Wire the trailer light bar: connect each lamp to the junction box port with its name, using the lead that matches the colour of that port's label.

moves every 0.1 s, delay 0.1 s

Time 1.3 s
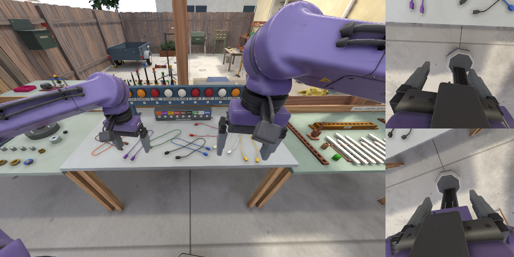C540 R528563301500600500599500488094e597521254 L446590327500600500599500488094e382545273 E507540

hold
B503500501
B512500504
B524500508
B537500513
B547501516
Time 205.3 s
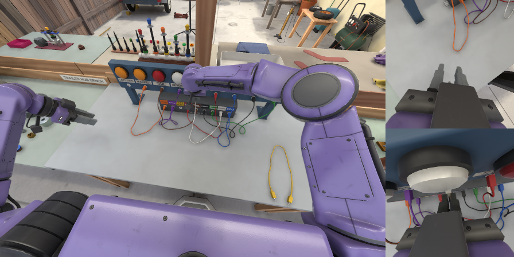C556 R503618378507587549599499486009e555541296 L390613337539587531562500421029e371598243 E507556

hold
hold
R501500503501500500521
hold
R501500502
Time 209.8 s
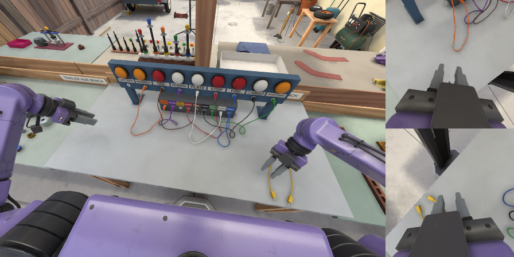C556 R573630284465587465429499570030e634572231 L390613337539587531562500421029e371598243 E507556

R523514478499473499500
R521513480499474500500
R519513482499474500500
R516514484499474500500
R514514486500473499500
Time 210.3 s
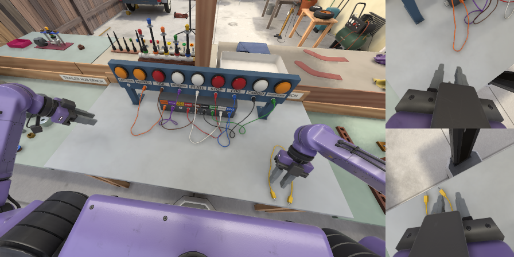C556 R581635276479587454409500540030e634574229 L390613337539587531562500421029e371598243 E507556

R511514488500473499500
R509514491500474500500
R506513493500475500500
R504512496500478500500
R502509497500483500500
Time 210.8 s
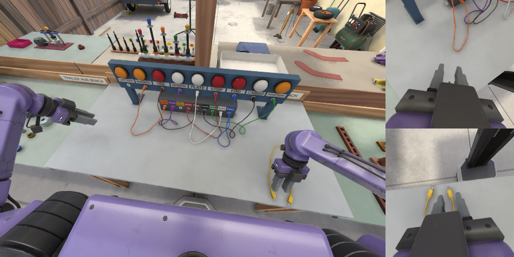C556 R585641272497587450400500506030e634573232 L390613337539587531562500422029e371598243 E507556

R500506499500490500500
R500503499500495500500
R500501500
hold
hold
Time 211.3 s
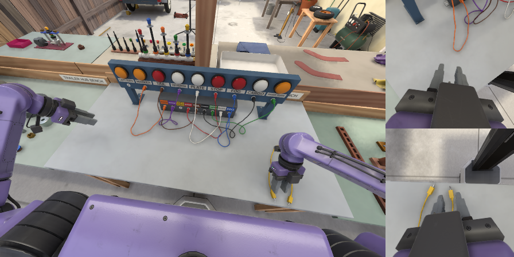C556 R586643271503587450400500493030e633572235 L390613337539587531562500421029e371598243 E507556

R500513497499499500500
R499525495499498500500
R499531495e499504510
R500527497e499505508
R500518499e499505505 Le500502501
R500510500
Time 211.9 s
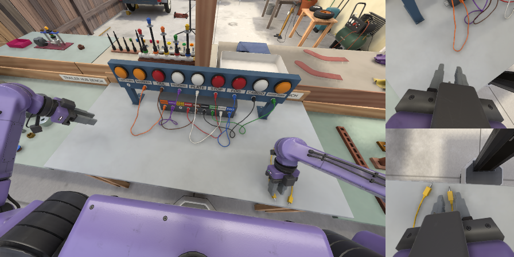C556 R585650270504586449400500492030e633572238 L390613337539587531562500421029e371598243 E507556

hold
R500502500
hold
R500500500500500500470
R500500500
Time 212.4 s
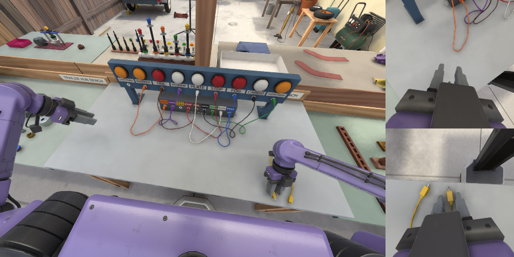C556 R585653270504586449400500492030e633573239 L390613337539587531562500421029e371598243 E507556

hold
hold
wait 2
R500495500500505500500
R500490500500510500500
R499482501500516500500
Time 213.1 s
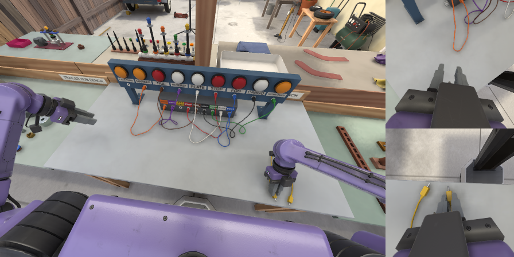C556 R585652270503586449400500494013e633573238 L390613337539587531562500421029e371598243 E507556

R497477502500521500500
R495472505500524500500
R493471506500526500500
R491470508499526500500
R489470509499526500500
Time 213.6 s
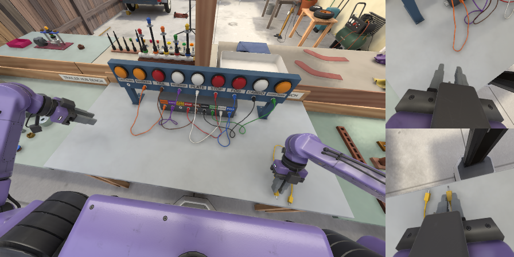C556 R584643271488586451403500523012e634574230 L390613337539587531562500421029e371598243 E507556

R487470511500527500500
R485470512500527500500
R483470513500527500500
R481469515500526501500
R479470516500526501500
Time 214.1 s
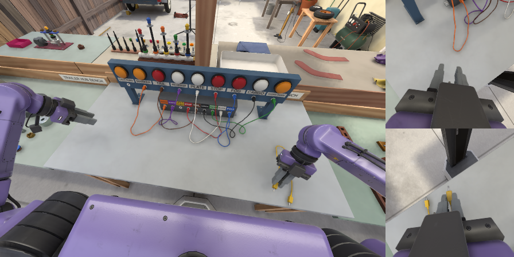C556 R578631276472586458417500556012e633575225 L390613337539587531562500421029e371598243 E507556

R478469518500526501500
R476470518500527500500
R475469519500527500500
R473470519500527500500
R472470520500526501500
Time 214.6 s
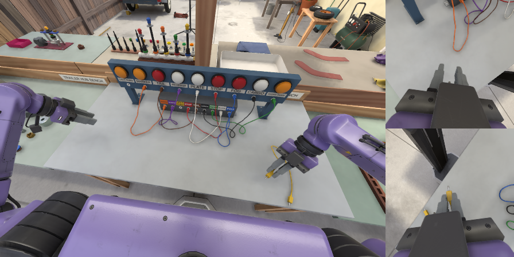C556 R569619283459587471443500582012e633574226 L390613337539587531562500421029e371598243 E507556

R471471521500526501500
R471471522500526501500
R470471523500527500500
R469471523500527500500
R468471524500527500500
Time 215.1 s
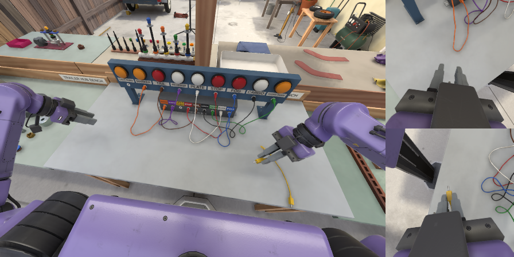C556 R558607291451586487476500597012e634570230 L390613337539587531562500422029e371598243 E507556

R468471524501526501500
R468472524501526501500
R467473524501527501500e495478524
R467474524500527500500e493476528
R467474525500527500500
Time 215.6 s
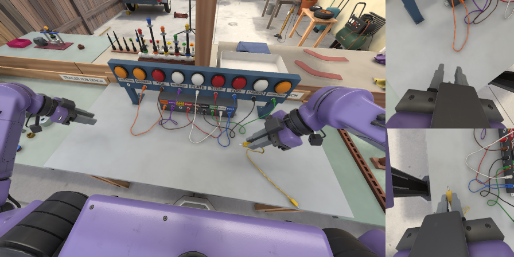C556 R545596301450587506512500599012e632562239 L390613337539587531562500422029e371599243 E507556

R467475525500526501500
R467475525501526501500
R467476524501526501500
R467476524501527500500
R468477524501527500500
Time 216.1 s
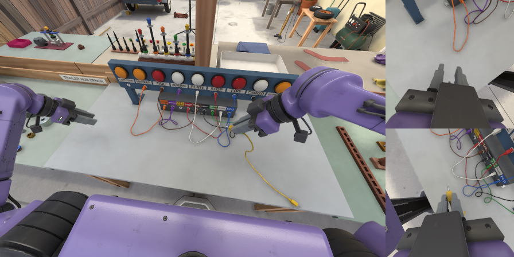C556 R532587310455586523546500589012e627550251 L390613337539587531562500422029e371599243 E507556

R468478523501527500500
R469479523500527500500e466459523
R470480522500527500500
R471480521500527500500
R472481520501526500500
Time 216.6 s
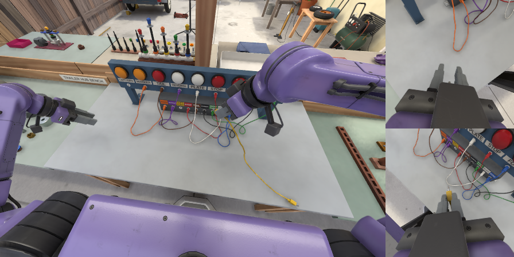C556 R520579319467587537575500566012e614534260 L390613337539587531562500422029e371599243 E507556

R473482519501526501500
R474484518501526501500
R476485517501527501500e451468505
R477486517500527500500e449471503
R479487515500527500500e449475501
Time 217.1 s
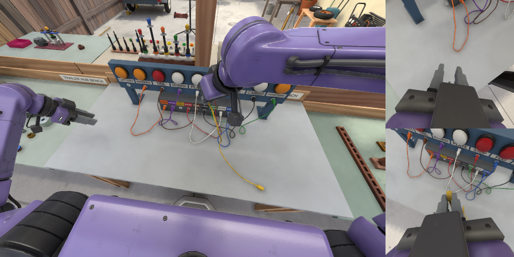C556 R509572327482586547594500535012e596519264 L390613337539587531562500422029e371599243 E507556

R480488514500526500500e449478499
R482489512501526500500e450481497
R484490511501526500500
R486492510500527500500
R488493509500527500500
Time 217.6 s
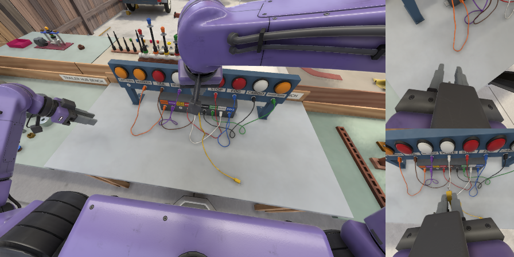C556 R502568332500587550600500500012e576510264 L390613337539587531562500422029e371599243 E507556

R490495507500526500500
R492496505501525500500e460497496
R495497503501521500500
R498498502501516500500
R500499501500510500500
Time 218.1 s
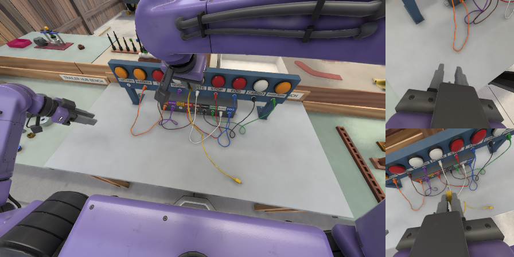C556 R498566334517586547594500466012e559507262 L390613337539587531562500422029e371599243 E507556

hold
hold
hold
hold
B500500501
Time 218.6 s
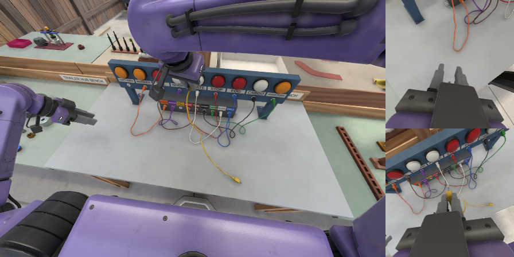C556 R498566335520586546592500461012e555507261 L390613337539587531562500421029e371599243 E507556

B500500510
B500500527
R499500499 L499500499 B500500546
R497500499 L498500498 B500500559
B500500564
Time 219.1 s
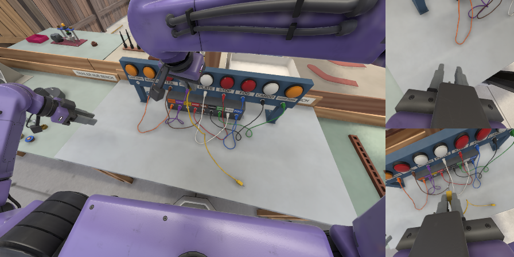C556 R498566335520587546592500461012e556507260 L389613337539587531562500421029e371598245 E507556

B500500561
B500500550
B500500533
B500500514
R503500500 L502500502
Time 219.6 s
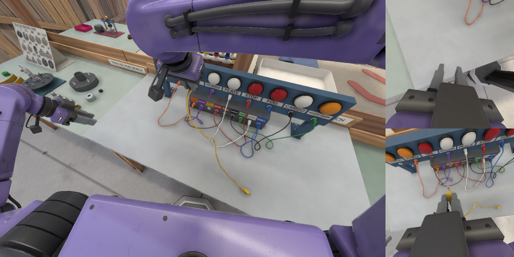C556 R498566335520586546592500461012e555507261 L389613337539587531562500421029e371599243 E507556

hold
hold
hold
hold
hold
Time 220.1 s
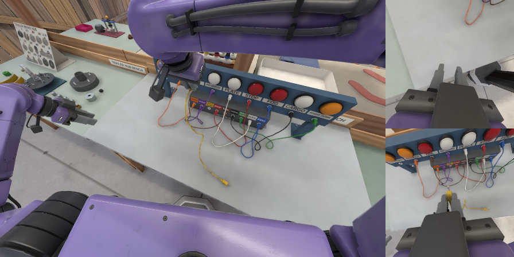C556 R498566334520586546592500461012e555507261 L390613337539587531562500422029e371599243 E507556

hold
hold
R504514505
R509529511
R514546518e504509518
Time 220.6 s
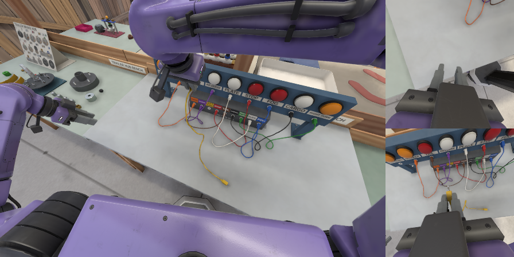C556 R499568335520587546592500461012e555507262 L390613337539587531562500421029e371599243 E507556

R517555523e505512523
R519561526e504515526
R519563527e501517527
R519564527e499520528
R518564527e497522529
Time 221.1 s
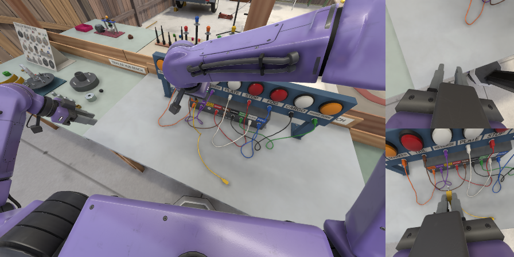C556 R505590344520587546592500460012e556512270 L390613337539587531562500422029e371599243 E507556

R518564528e496525530
R518564529e495527530
R517564529e493530530
R516565528e492533530
R514565527e491537529
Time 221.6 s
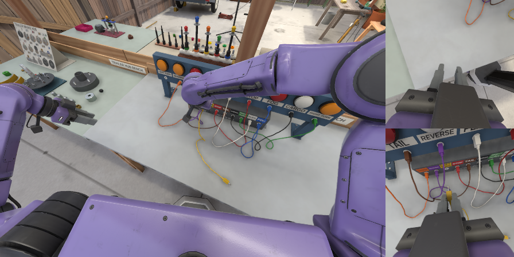C556 R512615356520587546592499460012e554522282 L390613337539587531562500422029e371599243 E507556

R513565528e491541529
R514560534
R515553540
R513540539
R511528533
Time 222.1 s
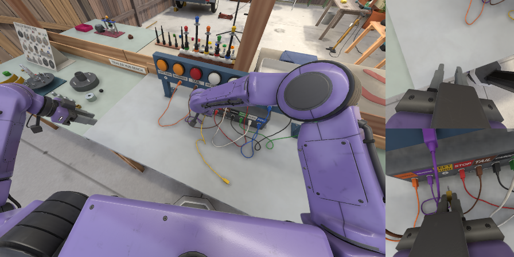C556 R518639368520587545592499460012e551538293 L390613337539587531562500422029e371599243 E507556

R507515521
R503506511
hold
hold
hold
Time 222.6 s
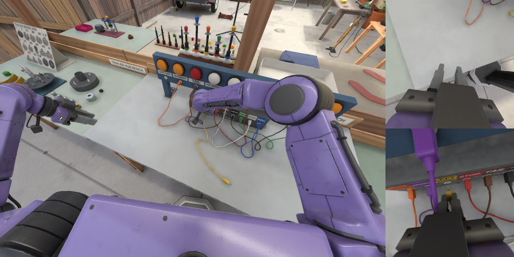C556 R520644375520586546592500461012e551547297 L390613337539587531562500422029e371599243 E507556

hold
R501500503501500500500
R502500506
R503500508
R504500509501500500500
R505500509
R505500510
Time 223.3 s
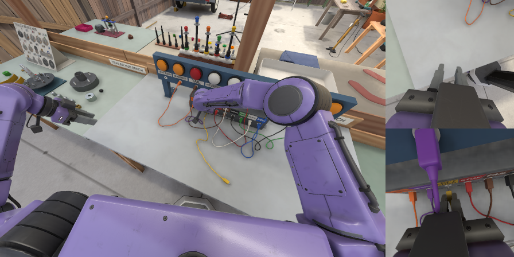C556 R520644377520586547592500461012e551548298 L390613337539587531562500421029e371598243 E507556

R506500515
R508500517e507512505
R507500517501500500500
R507500517503500500500
R506500514505500499500
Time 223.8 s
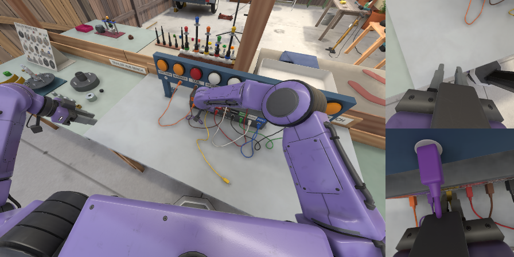C556 R522644381521586547592499460012e552551300 L390613337539587531562500421029e371599244 E507556

R506500513505500499500
R504500509503500500500
R502500505500500501500
R502500504499500501500
hold
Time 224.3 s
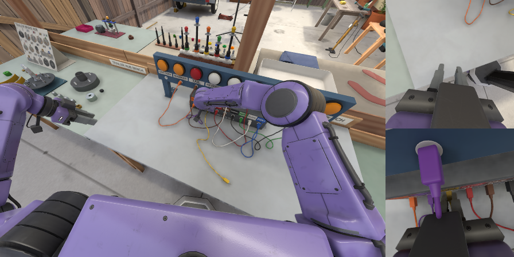C556 R522644381521585548592499460012e552551300 L390613337539587531562500421029e371599244 E507556

hold
hold
hold
R502500504500500501517 L503501501500504500500
L506501500500508500500
Re513507504 L506501500500508500500
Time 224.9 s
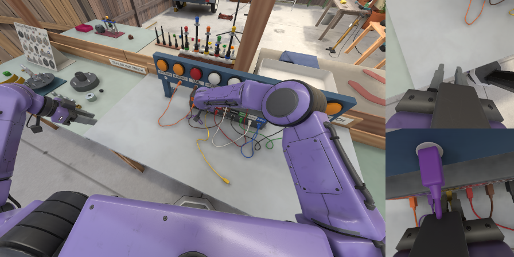C556 R522644381521585548592499460027e552550299 L390613337540587531561500421029e371598243 E507556

Re523513506 L504500499
Re530520508
Re531523507
R502498500499500501500e529523506 L504499499500502500500
R500493493499497501500e528510502 L517501494500508500500
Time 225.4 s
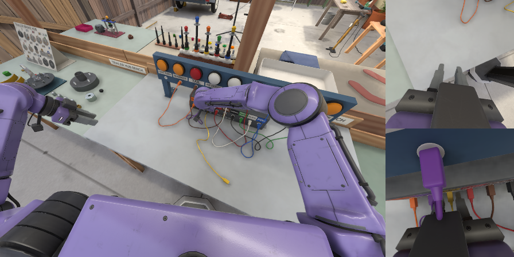C556 R522644381521585548592500461029e558555301 L391613337542587528556500417029e370598244 E507556

R499486482499493501500e528492497 L535503487500516500500
R501478465500489501500e534472490 L553505480500521500500
R506472450500485501500e542461483 L564506476500522500500
R514472441500483501500e551458476 L570507473500520500500
R524473439499483500500e557462470 L572507472500518500500
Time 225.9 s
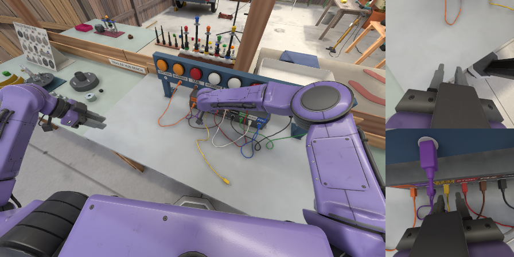C556 R522639373516585549595500470029e570551299 L404615332546587520539500408029e371598243 E507556

R535476443499483500500e563470465 L573507472500517500500
R544479448499484500500e567478459 L573508473500516500500
R553481456499484500500e571488452 L573508473500515500500
R558483461499484500500e572497445 L573508472500515499500e493473518
R562485465499485500500e572506439 L573508473500514499500
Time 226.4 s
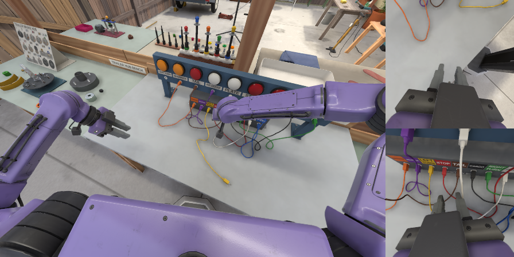C556 R536629352504586552600500492029e595540285 L433618322549587509517500401029e370597246 E507556

R563486465499485500500e569515432 L572509473500514499500
R563488464499486500500e565525425 L572509473500513499500
R562489463499486500500e559537418 L571510473500513500500e507408555
R561491461499486500500e552552412 L571510473500513500500e523399564
R560492459499486500500e542573407 L571512473500513500500e542406571
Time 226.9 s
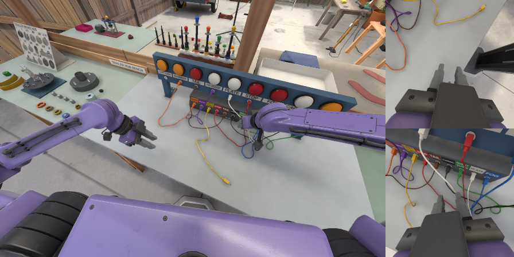C556 R560624338494586551599500512029e622546258 L461621311549587499498500400029e368574260 E507556

R558493458499485500500 L573512473500513499500
R557494458499485500500 L573513473500514499500
R556494458499483500500 L573513472500514498500
R556495458499482499500 L573513472500515498500
R557496459499480499500 L573514473500515498500
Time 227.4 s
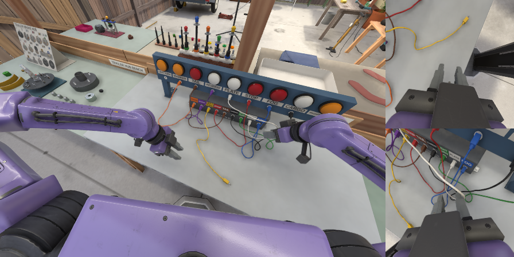C556 R583620323484586548595500531029e632582223 L488626301547588490480500402029e388543288 E507556

R555497462499478499500 L573515473500516498500e584494548
R545498470499478499500 L572517473500517499500e583506542
R532499480499480500500 L572519473500518499500
R517500489499486500500 L569523474499520499500
R508500495 L563526476499522498500
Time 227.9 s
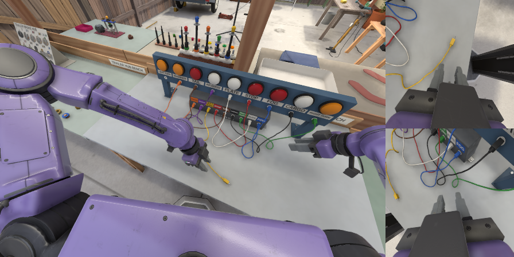C556 R602618310471586542583500556029e624601209 L516633291544587480459500409029e420539307 E507556

L549526482500522498500
L533523488500519498500
L519516494500513499500
L509509498500508499500
L504504500
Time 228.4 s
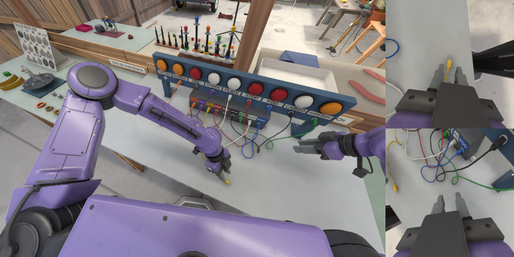C556 R605618308469586539578500562029e624601208 L534642284538587468436499423029e441553315 E507556

hold
hold
hold
L502513497500498499500
L504526494499497499500e511512502
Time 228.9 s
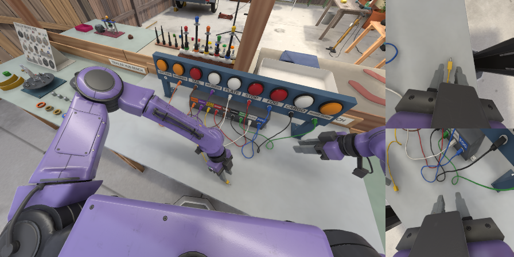C556 R605618308469586539579500562029e624601208 L535643284537587467434500425029e442555315 E507556

L504532494499497499500e514515502
L503527496e511515502
L501518499e507509501
L500510500e503506501
L499505500e500504501
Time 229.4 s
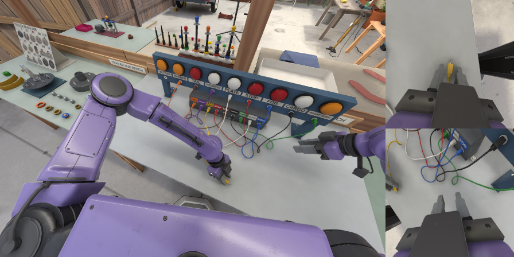C556 R605618308469587539579500562029e624601208 L536653283539586467436500423029e446559316 E507556

hold
hold
L500500500500499500471
hold
L500500500
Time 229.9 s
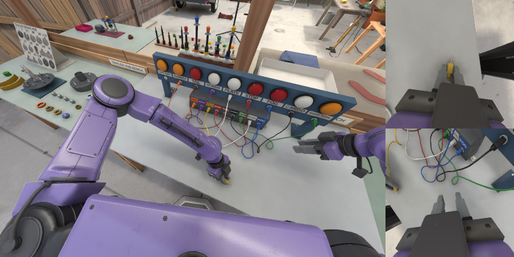C556 R605619308469586539579500562029e624601208 L536654283539586467436500423012e446561316 E507556

hold
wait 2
L499491501500496500500
L497482503500491500500
L491469508500485500500
L485461514500480500500
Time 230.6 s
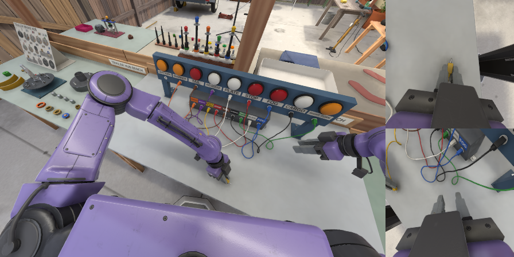C556 R605619308469587539579501562029e624601208 L536651283541586470441500419012e446558315 E507556

L477458523500476500500
L470459531500475500500
L463462539500474500500e451460477
L458465545500475500500
L455469549500476500500
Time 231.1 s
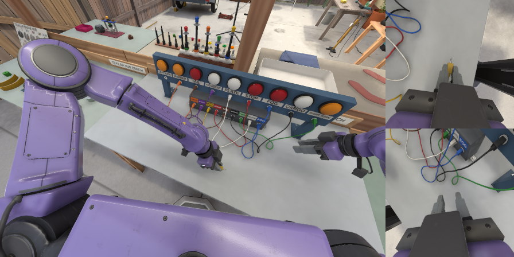C556 R605619308469586539579501562029e624601208 L525635294549586485470500405012e434538309 E507556

L453473552500477501500
L452477554500478501500
L452479556500479501500
L452482557500480500500
L451484558500480501500e456509480
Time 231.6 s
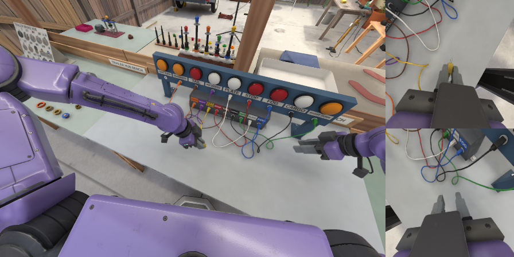C556 R605618308469586539579500562029e624601208 L507625314551586500500500400012e412532299 E507556

L451487559500480501500e462511482
L451488560500481501500e468511484
L452490561500481501500
L453491562500481501500
L454492562500481501500
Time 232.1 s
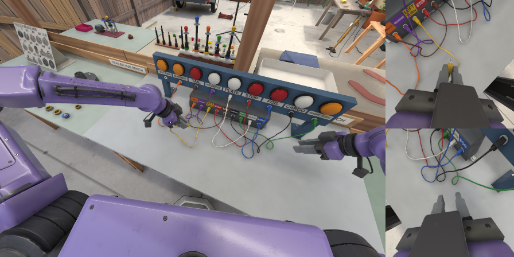C556 R605618308469586539579500562029e624601208 L488619337549586513526500403012e397536292 E507556

L454492563500481500500
L455493564500480500500
L456494565500480500500e500506504
L458495565500479501500e505505509
L460496566500478501500e510505513
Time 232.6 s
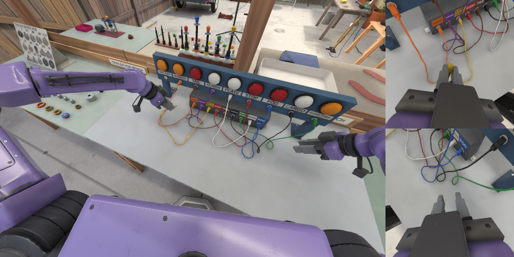C556 R605618308469586539579500562029e624601208 L471617362544586525550499414012e393539290 E507556

L462496568500477501500
L465497569501476501500
L470498569501476501500
L476499567501475501500
L484499564501474500500
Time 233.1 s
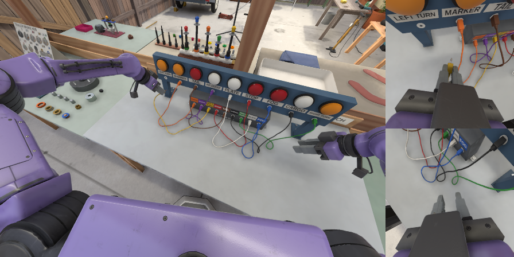C556 R605618308469586539579500562029e624601208 L457615389534587537574499433012e399541297 E507556

L492500558501474500500
L499500546501478500500
L504500532501484500500
L505500518501490500500
hold
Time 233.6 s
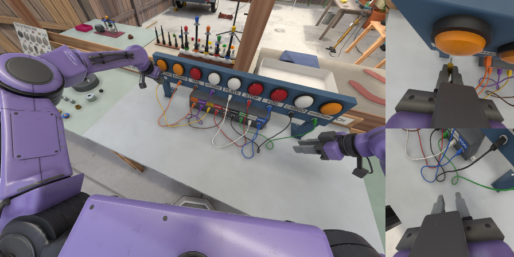C556 R605619308469587539579500562029e624601208 L454616408521587545591500458012e414543306 E507556

hold
hold
hold
L502500503
L503500506501500500500
L504500508
